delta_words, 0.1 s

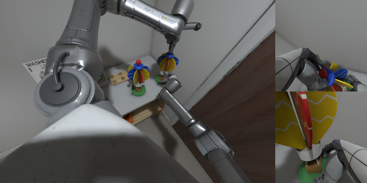R 228 570 548, -36 74 57, 84 -1 54, 71, tips 12 8 134, 26 95 136, 9 95 134, -11 44 70. L 218 316 568, 0 100 -2, -26 -1 -97, 31, tips 15 -27 134, 26 -74 135, 7 -74 135, -11 -43 71. Base. Head 43 54. Camera 1362, 0 81 59, 100 0 0

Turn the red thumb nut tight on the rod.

R right 2 down 13 tipright 1 open 1t500499500i500500500m498500501r500500500 L right 2 away 1 ccw 29 tipleft 1 open 1t500500500i500500500m500500500r500500500 B500500500
